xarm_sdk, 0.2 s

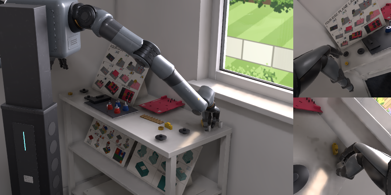R 312 -700 25, 0 1 -100, 98 -20 -1, 30, tips 17 23 123, 26 70 125, 6 70 124, -13 40 67. L 419 179 194, 0 0 -100, -94 34 0, 96, tips 17 13 122, 29 -106 123, 6 -107 125, -18 -107 121. Base. Camera -1542 -1036 849, 89 31 -34, 33 -94 0
right.set_servo_cartesian([312.1, -699.8, 24.6, -179.7, -0.3, 78.4])
right.set_gripper_position(265)
right.move_thumb(17.1, 23.3, 123.3)
right.move_index(25.6, 69.7, 124.7)
right.move_middle(5.6, 69.6, 124.2)
right.move_ring(-13.1, 40.0, 66.7)
left.set_servo_cartesian([419.2, 179.4, 194.1, 179.8, -0.2, -109.9])
left.set_gripper_position(850)
left.move_thumb(16.9, 12.7, 121.9)
left.move_index(29.1, -106.0, 123.5)
left.move_middle(5.6, -107.0, 124.6)
left.move_ring(-18.0, -107.0, 121.0)
base.move(0.0, 0.0, 0.0)

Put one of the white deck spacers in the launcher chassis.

right.set_servo_cartesian([312.0, -699.6, 24.5, -179.7, -0.3, 78.4])
right.set_gripper_position(94)
right.move_thumb(17.0, 34.3, 123.3)
right.move_index(24.6, 57.7, 124.7)
right.move_middle(5.6, 58.6, 124.2)
right.move_ring(-13.3, 40.1, 66.1)
left.move_thumb(16.8, 12.6, 122.0)
left.move_middle(5.6, -106.9, 124.6)
